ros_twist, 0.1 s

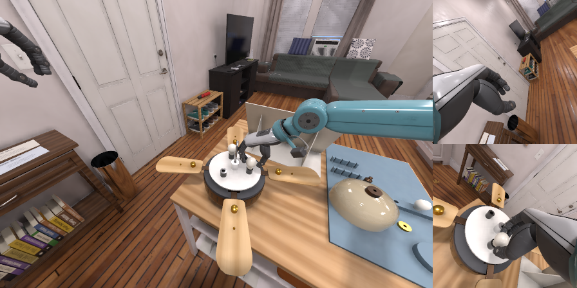R 518 -121 190, 0 1 -100, 50 87 1, 34, tips 15 22 124, 21 72 125, 3 72 125. L 507 388 466, 34 1 -94, -94 -5 -34, 26, tips 15 -26 124, 21 -68 125, 5 -68 125. Base. Head 0 39. Camera 173 0 545, 78 0 -63, 0 -100 0

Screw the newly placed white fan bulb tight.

right_twist: {linear: {x: 0.000, y: 0.000, z: 0.000}, angular: {x: 0.00, y: 0.00, z: 0.00}}
right_gripper: {position: 0.028}
right_thumb: {thumb_x: 0.000, thumb_y: 0.000, thumb_z: 0.000}
right_index: {index_x: 0.000, index_y: 0.000, index_z: 0.000}
right_middle: {middle_x: 0.000, middle_y: 0.000, middle_z: 0.000}
left_twist: {linear: {x: 0.000, y: 0.000, z: 0.000}, angular: {x: 0.00, y: 0.00, z: 0.00}}
left_gripper: {position: 0.026}
left_thumb: {thumb_x: 0.000, thumb_y: 0.000, thumb_z: 0.000}
left_index: {index_x: 0.000, index_y: 0.000, index_z: 0.000}
left_middle: {middle_x: 0.000, middle_y: 0.000, middle_z: 0.000}
cmd_vel: {linear: {x: 0.000, y: 0.000}, angular: {z: 0.00}}
head: {pan: 0.00, tilt: 0.00}
